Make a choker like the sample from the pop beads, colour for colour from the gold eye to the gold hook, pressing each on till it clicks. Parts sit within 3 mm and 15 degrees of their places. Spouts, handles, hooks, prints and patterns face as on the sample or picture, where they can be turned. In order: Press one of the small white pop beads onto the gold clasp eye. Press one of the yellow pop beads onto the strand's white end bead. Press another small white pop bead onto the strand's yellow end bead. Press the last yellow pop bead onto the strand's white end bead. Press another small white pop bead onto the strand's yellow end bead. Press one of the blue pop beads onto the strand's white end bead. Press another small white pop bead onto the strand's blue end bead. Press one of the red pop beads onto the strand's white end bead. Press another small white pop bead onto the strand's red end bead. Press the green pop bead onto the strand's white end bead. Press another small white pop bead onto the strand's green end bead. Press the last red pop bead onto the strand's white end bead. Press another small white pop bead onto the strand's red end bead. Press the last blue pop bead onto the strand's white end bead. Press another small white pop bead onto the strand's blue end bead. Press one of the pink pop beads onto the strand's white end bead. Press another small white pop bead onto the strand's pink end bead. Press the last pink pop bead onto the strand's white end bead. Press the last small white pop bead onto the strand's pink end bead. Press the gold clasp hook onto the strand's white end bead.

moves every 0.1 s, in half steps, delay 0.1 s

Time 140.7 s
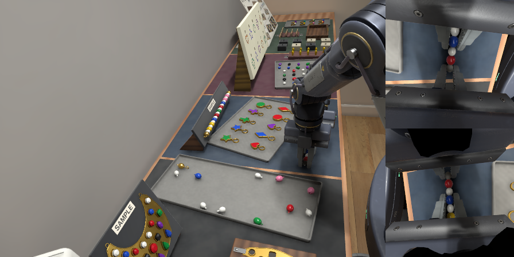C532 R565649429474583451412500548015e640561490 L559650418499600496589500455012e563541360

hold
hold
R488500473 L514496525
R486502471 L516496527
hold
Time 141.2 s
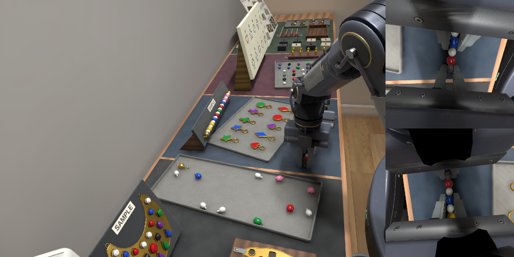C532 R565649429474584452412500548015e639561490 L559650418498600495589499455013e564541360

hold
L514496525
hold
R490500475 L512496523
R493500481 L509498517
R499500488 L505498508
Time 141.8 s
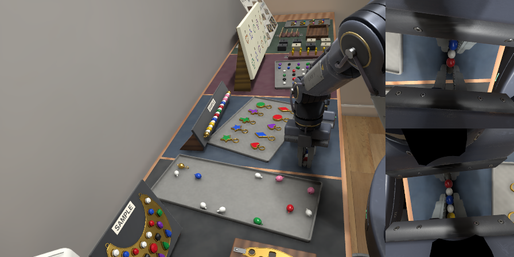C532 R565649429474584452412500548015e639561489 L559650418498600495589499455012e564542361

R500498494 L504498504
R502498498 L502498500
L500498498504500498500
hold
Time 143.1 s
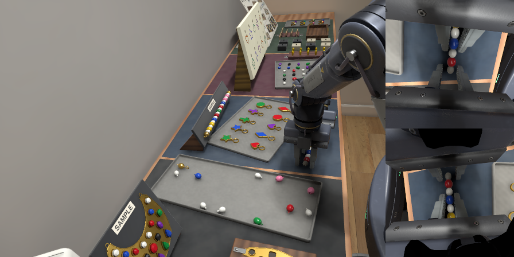C532 R565649429473582450412500547023e641562491 L559650419500600500589500454028e563541359

R500498500 L500494496
L499484492
R500498498 L495472488
R497500492 L491462483
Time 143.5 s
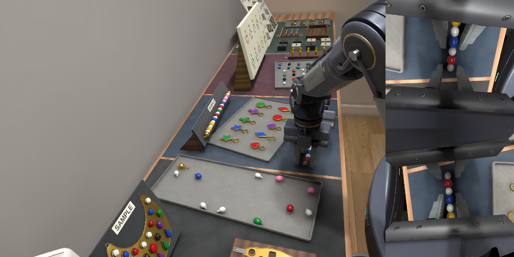C532 R565649429473582450412500547023e641562491 L559648418500600500589500454028e563541357

R493500483 L484462475
R488498475 L473470462
R486498469 L460484447
R484498469 L444494436
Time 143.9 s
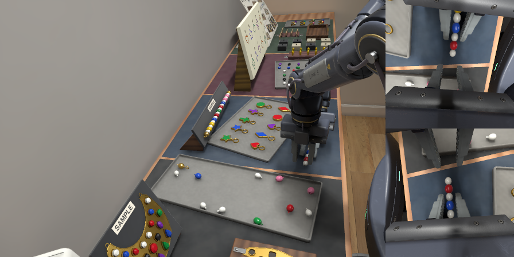C532 R563649426473582450412500547023e638562490 L554642412500600500589500454028e565539349

R488500475 L433500425500498500500
R493498483 L429500423
R497498492 L429498421
L431498423
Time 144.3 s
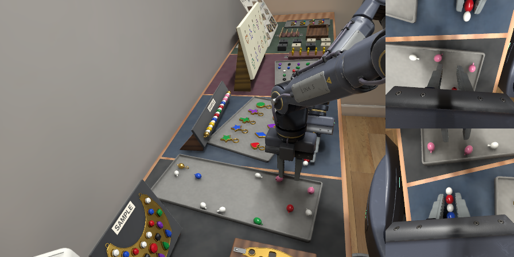C532 R561649421473582450412500547023e633561489 L541641397500600500589500455028e565538338

L429500423
L429502423
L433502425500498502500
L442502436
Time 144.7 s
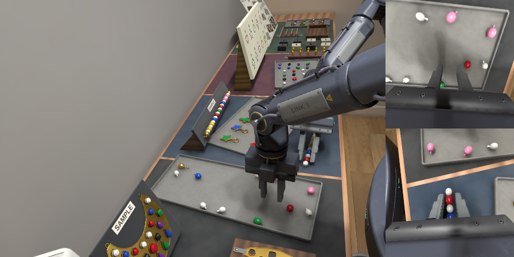C532 R561649421473582450412500547023e632561488 L526642381500600500589500455028e566539330

L455502451
L474502470
L489500485
hold
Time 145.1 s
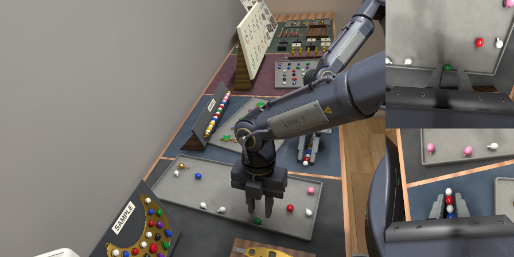C532 R561649421473582450412500547023e632561488 L519642372500600500590500455028e565539327

hold
L502500500
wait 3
L502506500
L502516500500502500500
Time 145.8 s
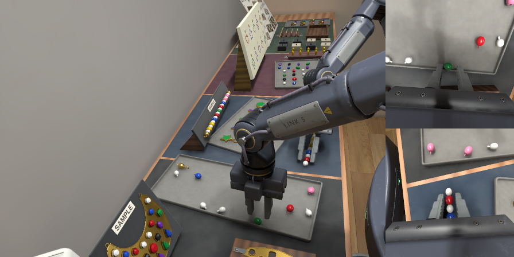C532 R561649421473582450412500547023e632561488 L518643372500600500590500456028e565539327

L502526498500504500500
L502530498500506500500
L502526498
L502516500
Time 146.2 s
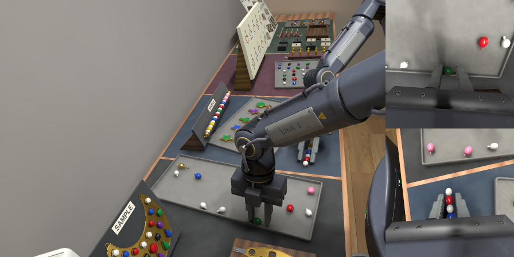C532 R561649421473582450412500547023e632561488 L518648372500600500588500453028e563540329

L500504500500500500500
hold
hold
L502500498500500500497
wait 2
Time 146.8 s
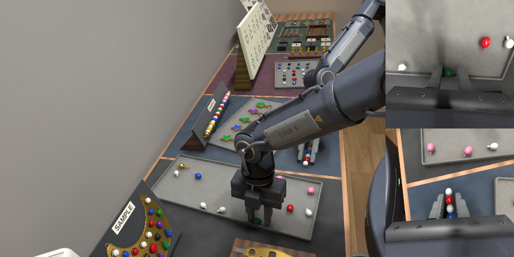C532 R561649421473582450412500547023e632561488 L518649372500600500588500453028e561540330

L502498500
L502498500500500500497
hold
L502498500500500500497
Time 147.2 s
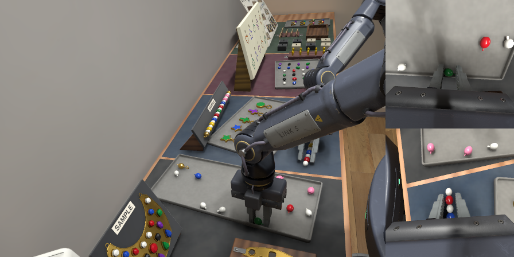C532 R561649421473582450412500547023e632561488 L518649372500600500588500453024e561540330

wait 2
L500492498
L500486498
L502476500
L502472500500496500500
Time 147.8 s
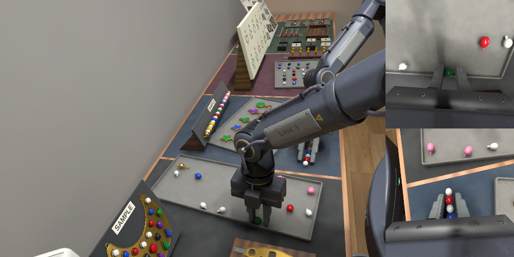C532 R561649421473582450412500547023e632561488 L518648372500600500588500453023e562540329

L504476502500482500500
L506484506500468500500
L507492511500454500500
L507496513500444500500
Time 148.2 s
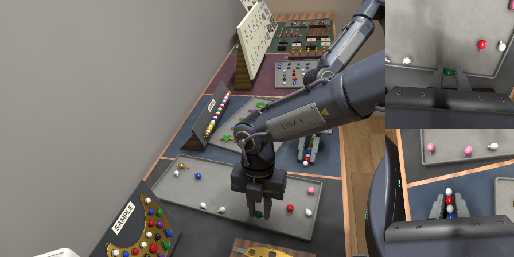C532 R561649421473582450412500547023e632561488 L519644373500600500593500463023e564539328

L507500513500438500500
L507500513500436500500
L507500513500436500500
L507502513500440500500
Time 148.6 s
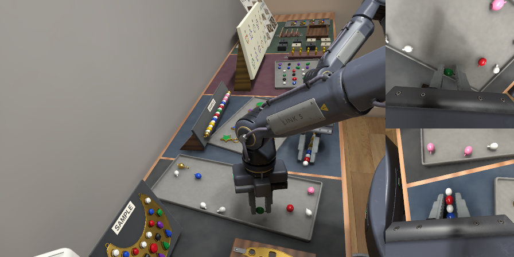C532 R561649421473582450412500547023e632561488 L520643375500600500600500504023e565539330

L505510510500452500500
L506516506500466500500
L504522502500482500500
L504524500
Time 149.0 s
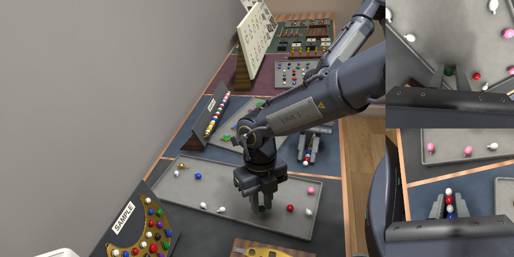C532 R561649421473582450412500547023e632561488 L521645378500600500592500538023e564539333

L502518498
L500508498500500502508
L500502498
hold
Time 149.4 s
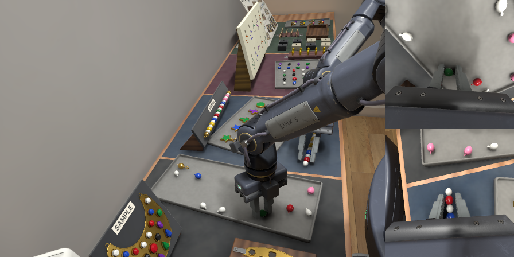C532 R561649421473582450412500547023e632561488 L521649378500600500591500541023e562540334

hold
hold
hold
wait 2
L502490500
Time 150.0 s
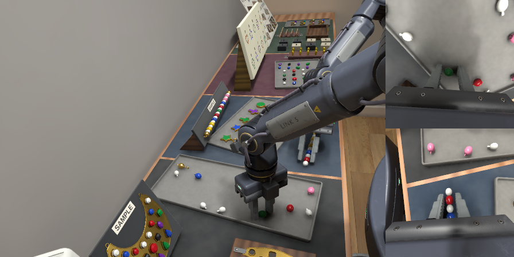C532 R561649421473582450412500547023e632561488 L521649378500600500591500541031e562540334

L502480500
L502468500500502500500
L502462498500506500492
L500468498500522500500
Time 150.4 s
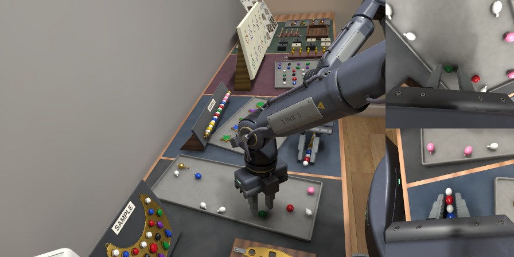C532 R561649421473582450412500547023e632561488 L521645378500600500592500540031e564539333

L500480498500538500500
L500492498500558500500
L500498496500570500500
L500498496500576500500
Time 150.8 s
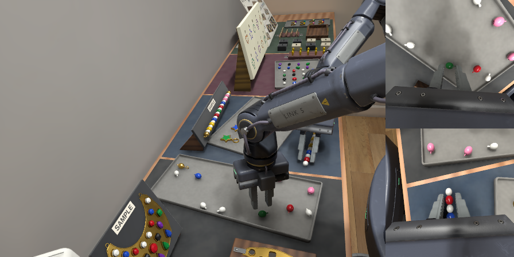C532 R561649421473582450412500547023e632561488 L521641378500600500599500510023e565539330

L500498496500580500500
L498498498500580500500
L498500496500580500500
L500500496500580500500
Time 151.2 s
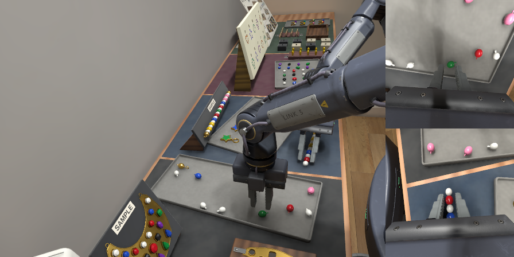C532 R561649421473582450412500547023e632561488 L520641377500600500590500456023e565539329

L500500496500580500500
L500500498500580500500
L498502498500578502500
L500502496500570502500
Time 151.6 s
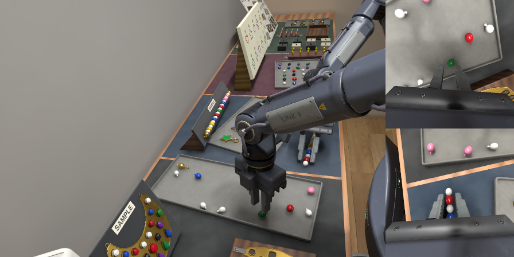C532 R561649421473582450412500547023e632561488 L520642376500600500552500415023e564540328

L500502496500560500500
L500500498500542500500
L500500500500524500500
hold
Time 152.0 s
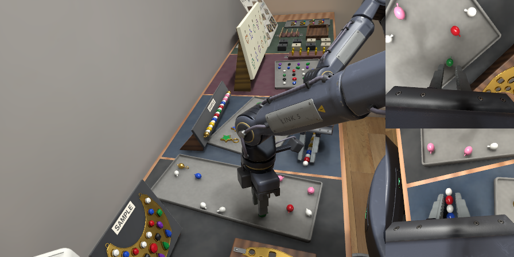C532 R561649421473582450412500547023e632561488 L520642376500600500518500402023e563540327

L502500498
hold
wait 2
R502500498 L502506500
L502516500
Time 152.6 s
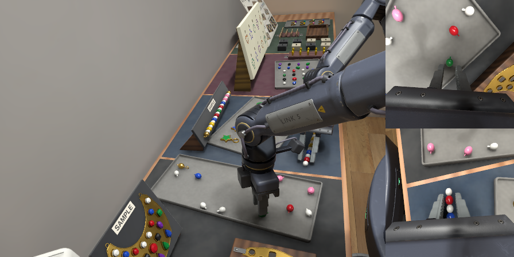C532 R561649421473582450412500547023e632561488 L520642376500600500516500401023e563540327

L502526500
R502498498 L502532500
L502526498
L502514498
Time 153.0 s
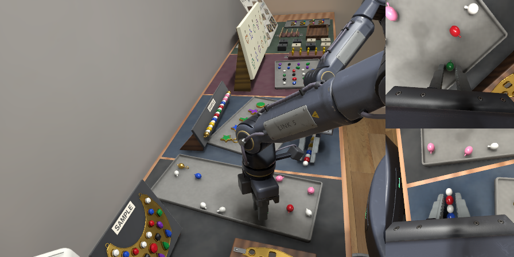C532 R561649421473582450412500547023e632561488 L520648376500600500516500401023e560541328

L502504498
hold
hold
R502500498500500500477 L502500500500500500477
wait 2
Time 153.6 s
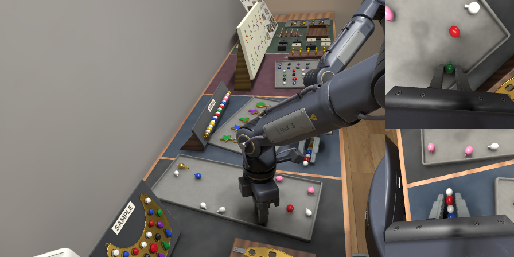C532 R561649421473582450412500547023e632561488 L520649376500600500516500401023e559542329

hold
hold
hold
hold
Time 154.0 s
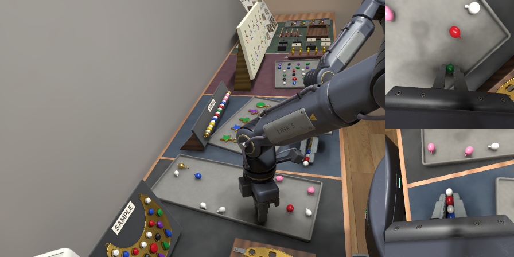C532 R561649421473582450412500547015e632561488 L520649376500600500516500401015e559542329

hold
R502498504 L500490500
R505498508 L502478500
R509498513 L504466502
R513500517 L510462505500496500500
R513500521 L523470520500486500500
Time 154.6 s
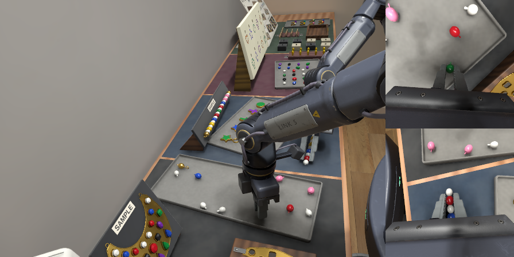C532 R562649423473582450412500547015e634561489 L520646376500600500516500401015e561541328

R514500523 L539480539500474500500
R513500521 L558490558500460500500
R511500519 L571496571502452498500e504494534
R507500513 L577500576502448498500
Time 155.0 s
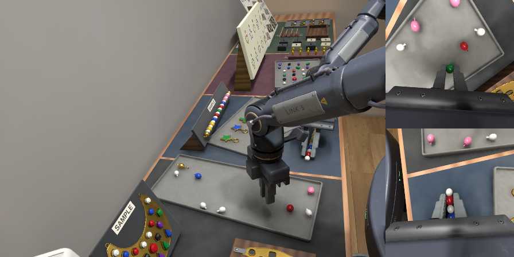C532 R564649427473582449412500547015e639562490 L527641384499600500533500406015e564539329

R506500506 L579500578502446498500
L581500580502444498500
L581498580502444498500
L577500578500446498500
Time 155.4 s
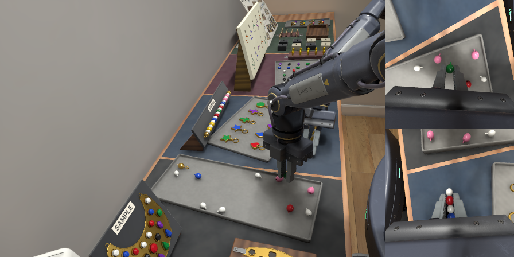C532 R565649429473582450412500547015e640562491 L542641400500600501565501424015e564539338

L569504571500452498500
L558516558502462498500
L541526543502476500500
L524534528502488500500
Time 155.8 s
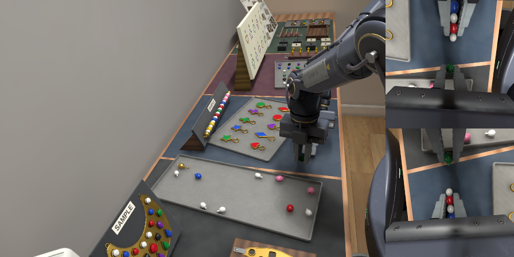C532 R565649429473582449412500547015e640562491 L556643415501600501586500450015e565539351

L513536519
L505526508
L504514504500500500500
L502506500
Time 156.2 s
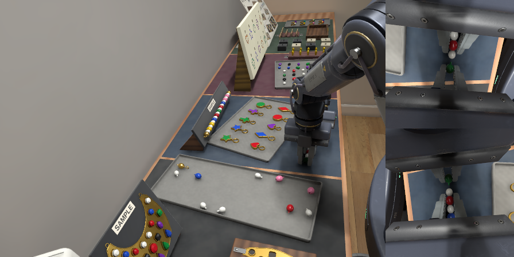C532 R565649429473582449412500547015e640562491 L560650420501600502589500454015e564541359

hold
hold
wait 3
L502498498
L504498500
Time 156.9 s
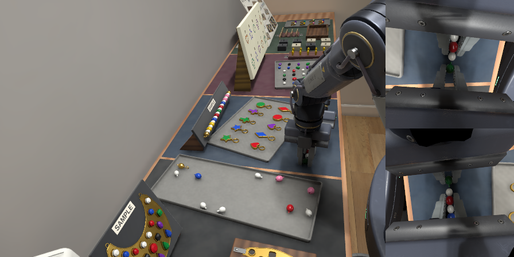C532 R565649429473582449412500547015e640562491 L560651420501600502589500455015e564541359

L506498502
L506498504
L506498506
L505500508
